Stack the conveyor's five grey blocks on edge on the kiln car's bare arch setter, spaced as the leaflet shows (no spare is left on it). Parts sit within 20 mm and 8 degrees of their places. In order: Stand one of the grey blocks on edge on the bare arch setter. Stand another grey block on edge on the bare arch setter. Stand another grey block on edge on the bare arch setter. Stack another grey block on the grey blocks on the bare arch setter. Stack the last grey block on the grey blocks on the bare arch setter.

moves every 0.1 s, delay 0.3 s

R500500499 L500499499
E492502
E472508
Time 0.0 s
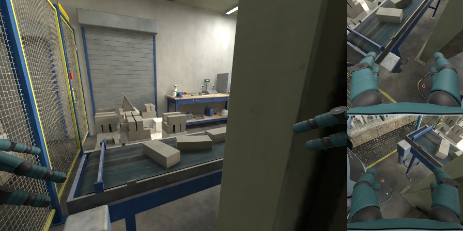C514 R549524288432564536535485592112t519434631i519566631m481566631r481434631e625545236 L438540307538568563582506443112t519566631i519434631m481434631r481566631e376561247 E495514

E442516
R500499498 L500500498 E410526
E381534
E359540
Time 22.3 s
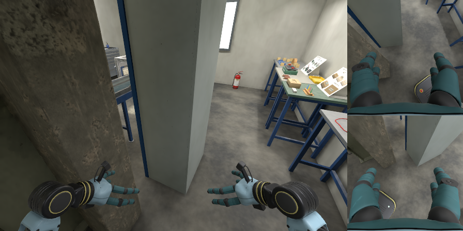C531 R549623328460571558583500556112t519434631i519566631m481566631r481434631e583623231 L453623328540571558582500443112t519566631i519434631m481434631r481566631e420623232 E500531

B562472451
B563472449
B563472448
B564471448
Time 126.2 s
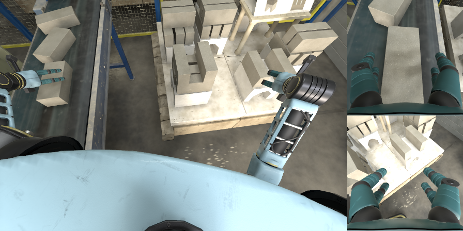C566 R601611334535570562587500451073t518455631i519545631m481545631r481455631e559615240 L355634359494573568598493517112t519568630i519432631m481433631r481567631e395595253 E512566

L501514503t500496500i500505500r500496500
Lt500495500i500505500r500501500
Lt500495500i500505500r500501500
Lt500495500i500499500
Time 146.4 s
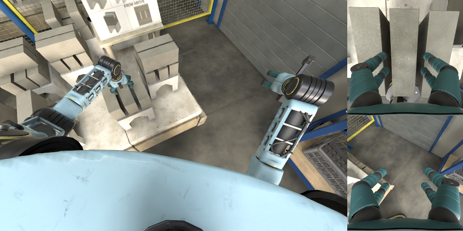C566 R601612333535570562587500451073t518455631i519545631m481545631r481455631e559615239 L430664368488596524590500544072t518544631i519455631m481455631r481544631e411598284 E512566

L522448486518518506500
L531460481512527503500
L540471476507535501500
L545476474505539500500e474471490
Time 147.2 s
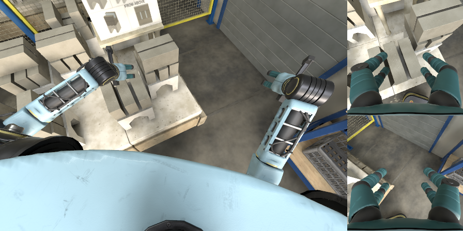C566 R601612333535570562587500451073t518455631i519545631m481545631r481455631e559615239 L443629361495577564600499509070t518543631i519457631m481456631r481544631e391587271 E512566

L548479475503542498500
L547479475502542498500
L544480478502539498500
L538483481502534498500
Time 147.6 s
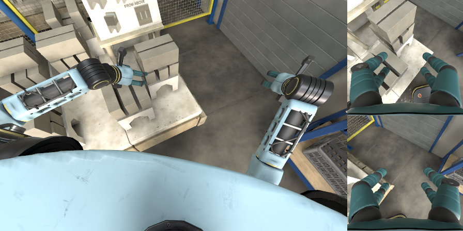C566 R601612334535570562587500451073t518455631i519545631m481545631r481455631e559615239 L463621351532574559588500452070t518543631i519457631m481457631r481543631e385576272 E512566

L528488486502524498500
L517493491501515499500
L508496495
L503498497500503500500
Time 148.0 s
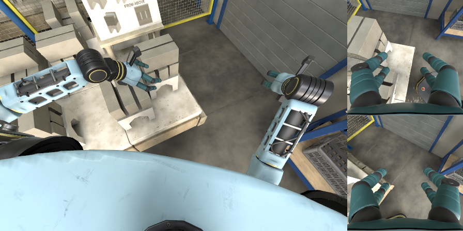C566 R601612334535570562587500451073t518455631i519545631m481545631r481455631e559615239 L478615344555572542560500420070t518543631i519457631m481457631r481543631e385574277 E512566

hold
hold
hold
hold
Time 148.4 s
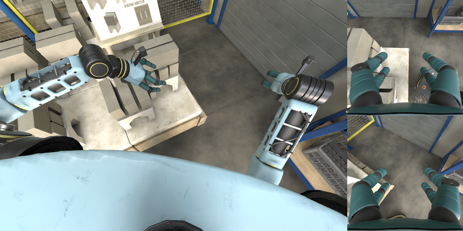C566 R601612333535570562587500451073t518455631i519545631m481545631r481455631e559615239 L484612340562571533545501411070t518543631i519457631m481457631r481543631e387575278 E512566

hold
L499501500
L499501501
hold
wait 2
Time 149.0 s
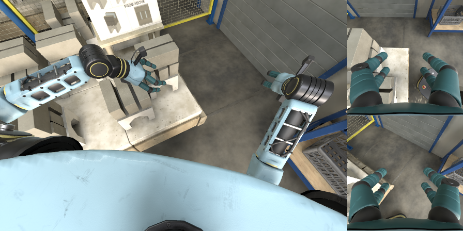C566 R601612333535570562587500451073t518455631i519545631m481545631r481455631e559615239 L483612341563571532545501411070t518543631i519457631m481457631r481543631e387575278 E512566

hold
B498504504
B496510511
B493516519
B490523527
B486529534
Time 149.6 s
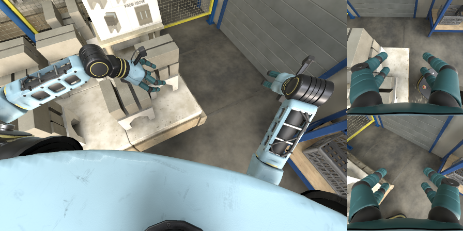C566 R601612333535570562587500451073t518455631i519545631m481545631r481455631e558615239 L483613341563571532545501411070t518543631i519457631m481457631r481543631e386575278 E512566

B483535540
B481540547
B479545553
B476549558
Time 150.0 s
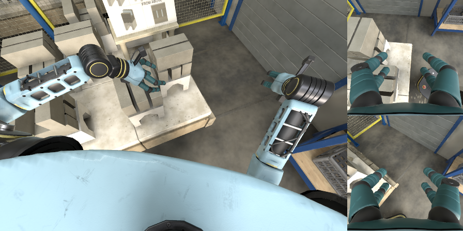C566 R601612333535570562587500451073t518455631i519545631m481545631r481455631e558615239 L483613341562571532545501411070t518543631i519457631m481457631r481543631e386575278 E512566

B473553563
B472556567
B470559570
B469562573
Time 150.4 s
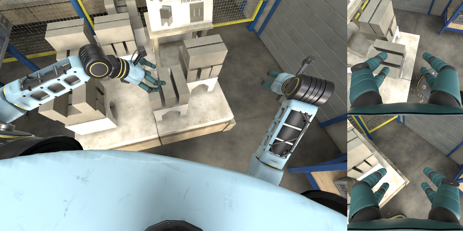C566 R601612333535570562587500451073t518455631i519545631m481545631r481455631e555615240 L483613341562571532545501411070t518543631i519457631m481457631r481543631e382575275 E512566

B468564575
B467564576
B466564577
B467564577
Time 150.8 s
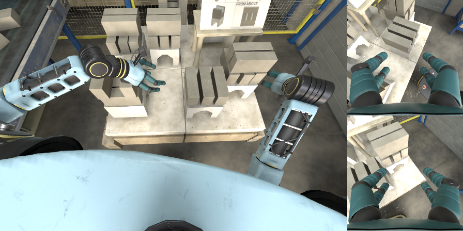C566 R601612333535570562587500451073t518455631i519545631m481545631r481455631e558615239 L483613341563571532545501411070t518543631i519457631m481457631r481543631e386575278 E512566

B468563576
B469562573
B470560571
B471557567
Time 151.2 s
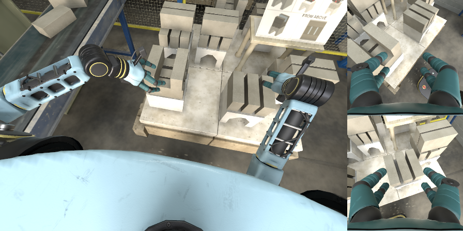C566 R601612333535570562587500451073t518455631i519545631m481545631r481455631e555615239 L483613340563571532545501411070t518543631i519457631m481457631r481543631e382575273 E512566

B473553563
B475550559
L502499498 B478545554
L501500499500500500500 B481540548
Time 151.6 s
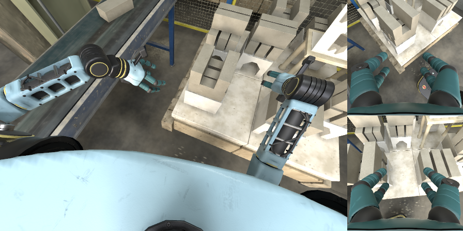C566 R602612333535570562587500451073t518455631i519545631m481545631r481455631e559615239 L484613341563571532545501411070t518543631i519457631m481457631r481543631e388575278 E512566

B484535541
B486530534
L502499499 B489524527
B492517520
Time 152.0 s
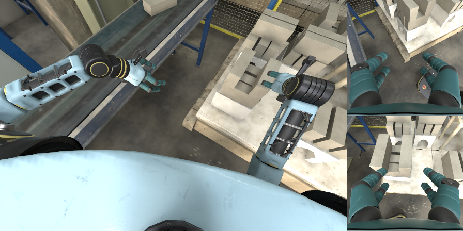C566 R602612333535570562587500451073t518455631i519545631m481545631r481455631e560615239 L484613341563571532545501411070t518543631i519457631m481457631r481543631e388575278 E512566

B495511513
hold
B503501504
B509500510
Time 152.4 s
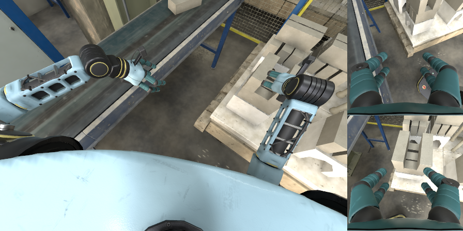C566 R602612334535570562587499451073t518455631i519545631m481545631r481455631e560615240 L484613341563571532545501411070t518543631i519457631m481457631r481543631e388575279 E512566

B516501519
B522501526
B527502533
B533503541
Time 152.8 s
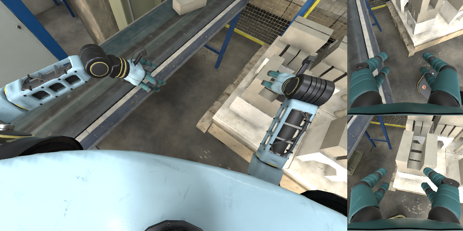C566 R602612334535570562587500451073t518455631i519545631m481545631r481455631e559615241 L483612341563571532545501411070t518543631i519457631m481457631r481543631e387575279 E512566

B538504547
B543505553
B547506558
B551506564
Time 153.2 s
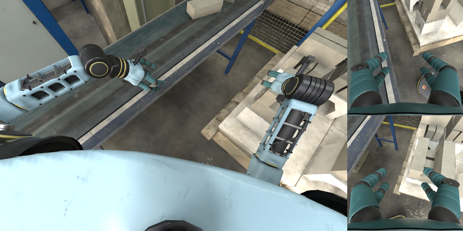C566 R601612334535570562587500451073t518455631i519545631m481545631r481455631e559615243 L483613341563571532545501411070t518543631i519457631m481457631r481543631e386575279 E512566

B554506568
B557507571
B560508573
B561508575
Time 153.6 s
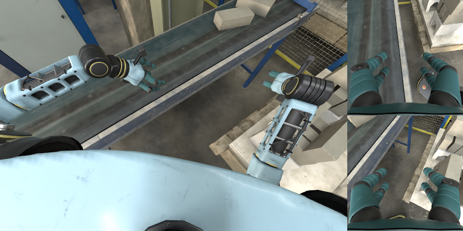C566 R601612334535570562587500451073t518455631i519545631m481545631r481455631e559615240 L483613341563571532545501411070t518543631i519457631m481457631r481543631e387575279 E512566

B561508577
B562508577
B562508576
B560507575
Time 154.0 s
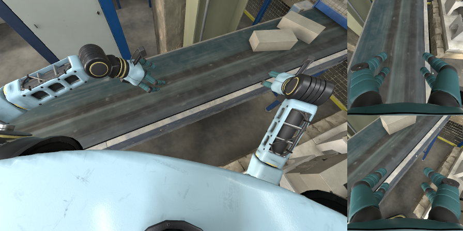C566 R601612334535570562587500451073t518455631i519545631m481545631r481455631e558615240 L483613341563571532545501411070t518543631i519457631m481457631r481543631e386575278 E512566

B558507573
B556507570
B553507566
B550506561
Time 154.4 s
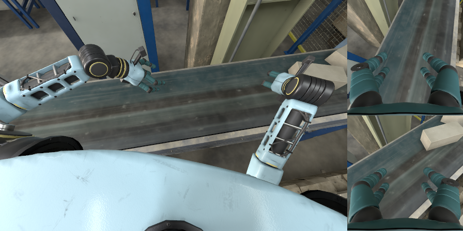C566 R601612333535570562587500451073t518455631i519545631m481545631r481455631e558615239 L483613341563571532545501411070t518543631i519457631m481457631r481543631e386575278 E512566

B546505556
B541504551
B536503545
B531503538
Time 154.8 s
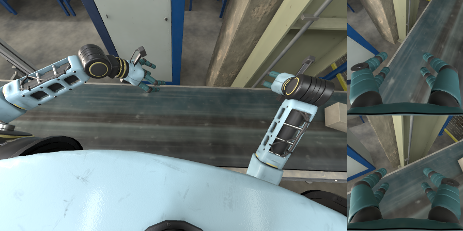C566 R601612333535570562587500451073t518455631i519545631m481545631r481455631e558615243 L483613341563571532545501411070t518543631i519457631m481457631r481543631e385575278 E512566

B525502531
B519502524
B513501516
B506500508
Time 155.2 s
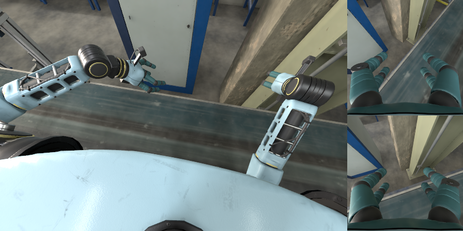C566 R601612333535570562587500451073t518455631i519545631m481545631r481455631e559615241 L483613340563571532545501411070t518543631i519457631m481457631r481543631e386575277 E512566

hold
hold
L501499498
hold
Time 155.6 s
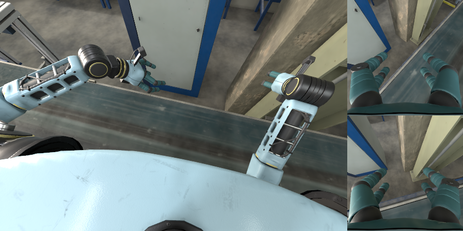C566 R601612333535570562587500451073t518455631i519545631m481545631r481455631e559615238 L483613340563571532545501411070t518543631i519457631m481457631r481543631e387575277 E512566

hold
hold
hold
hold
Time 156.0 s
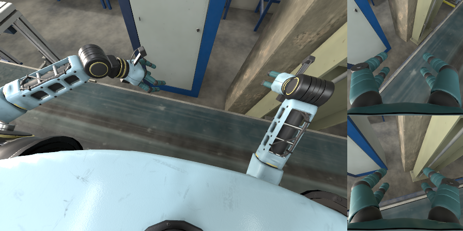C566 R601612334535570562587500451073t518455631i519545631m481545631r481455631e559615240 L483612341563571532545501411070t518543631i519457631m481457631r481543631e387575279 E512566

E489500
E464500
E431500
E404500
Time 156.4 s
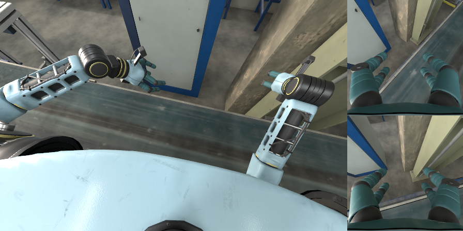C566 R601612333535570562587500451073t518455631i519545631m481545631r481455631e559615239 L483613341563571532545501411070t518543631i519457631m481457631r481543631e387575278 E512566

E392500
E401500
E429500
hold
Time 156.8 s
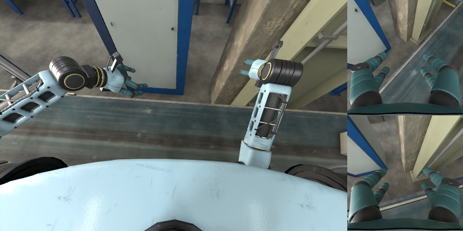C566 R576612354520570568596500473073t518455631i519545631m481545631r481455631e556615253 L460613334554571546564501423070t518543631i519457631m481457631r481543631e380575251 E498566

hold
hold
hold
hold
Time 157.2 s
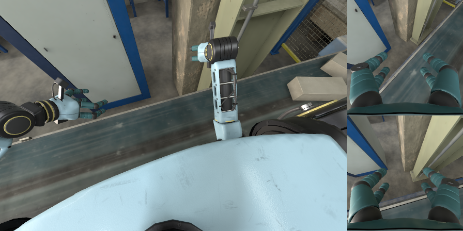C566 R531612373495570571600500507073t518455631i519545631m481545631r481455631e547615271 L428613314535571561587501450070t518543631i519457631m481457631r481543631e382575209 E478566

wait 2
B501496499
B503485497
B505470495
B507457493
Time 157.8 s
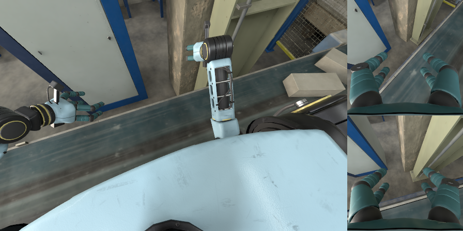C566 R528612373494570571600500509073t518455631i519545631m481545631r481455631e547615272 L427613313534571562588501452070t518543631i519457631m481457631r481543631e383575206 E477566

B509447491
B510443490
B509444491
B508449492
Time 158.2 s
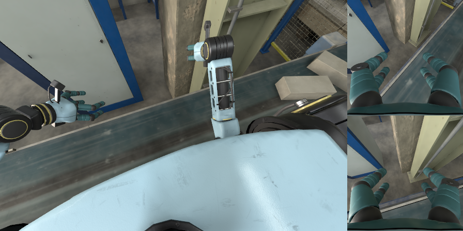C566 R530612374494570571600500509073t518455631i519545631m481545631r481455631e546615271 L428613313534571562588501452070t518543631i519457631m481457631r481543631e382576206 E477566

B507459493
B505472494
B502486497
B501493500
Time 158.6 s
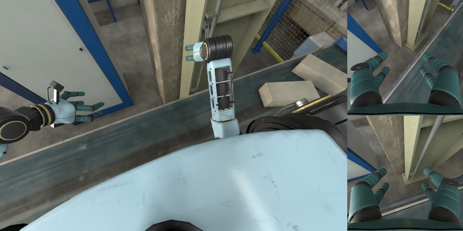C566 R528612373493570571600500509073t518455631i519545631m481545631r481455631e546615271 L426613312533571562588501452070t518543631i519457631m481457631r481543631e382575205 E477566

B500490500
B500482500
B500472500
B500463500
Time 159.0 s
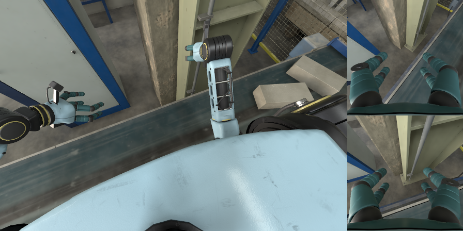C566 R528612373493570571600500509073t518455631i519545631m481545631r481455631e546615271 L426612312533571562588501452070t518543631i519457631m481457631r481543631e382575205 E477566

B500455500
B500449500
B500443500
B500439500
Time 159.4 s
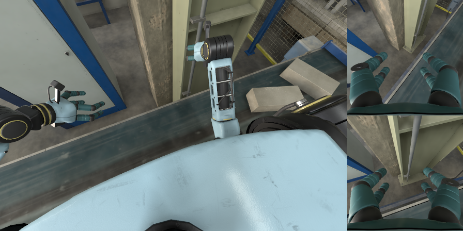C566 R529612374494570571600500509073t518455631i519545631m481545631r481455631e545615271 L428612313534571562588501452070t518543631i519457631m481457631r481543631e381576206 E477566

B500435500
B500433499
B500432499
B500432500
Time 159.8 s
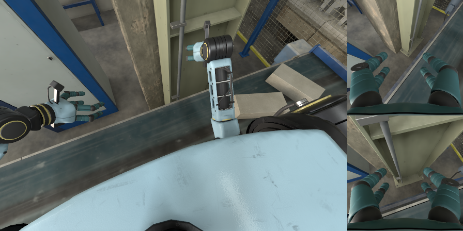C566 R529612373494570571600500509073t518455631i519545631m481545631r481455631e547615272 L427613313534571562588501452070t518543631i519457631m481457631r481543631e383575207 E477566

B500433500
B500436500
B500440500
B500444500
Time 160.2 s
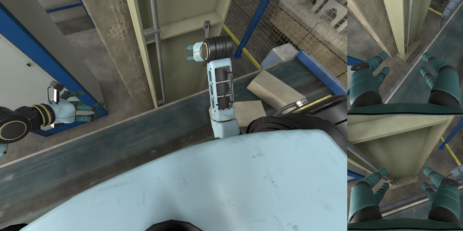C566 R528612373493570571600500509073t518455631i519545631m481545631r481455631e543615270 L427613313534571562588501452070t518543631i519457631m481457631r481543631e379575205 E477566

B500450500
B500457500
B500465500
B500473500
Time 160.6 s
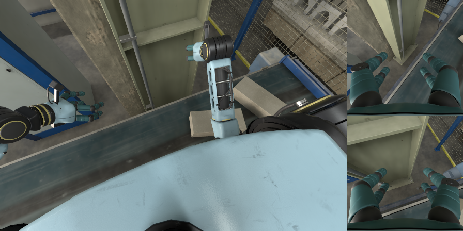C566 R528612373493570571600500509073t518455631i519545631m481545631r481455631e543615270 L427612313533571562588501452070t518543631i519457631m481457631r481543631e380575205 E477566

B500481500
B500490500
hold
hold
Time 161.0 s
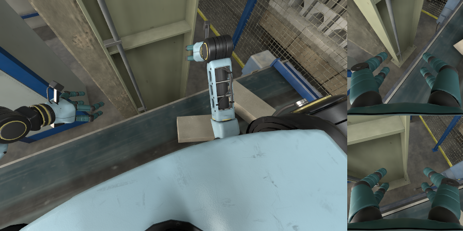C566 R528612373493570571600500509073t518455631i519545631m481545631r481455631e545615271 L426612312533571562588501452070t518543631i519457631m481457631r481543631e381575206 E477566

hold
hold
hold
hold
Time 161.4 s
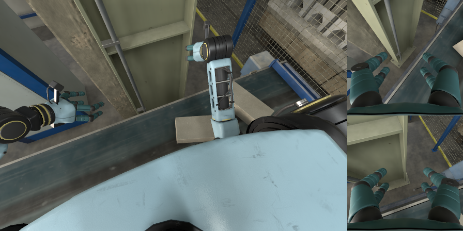C566 R528612373493570571600500509073t518455631i519545631m481545631r481455631e546615272 L427613313533571562588501452070t518543631i519457631m481457631r481543631e383575206 E477566

hold
hold
R504499497500499500500t500493500i500507500m500507500r500493500 L504500499500501500500t500508500i500493500m500493500r500508500
R509500494500498500500t500481500i500519500m500519500r500481500 L510501498500503500500t500519500i500481500m500481500r500520500
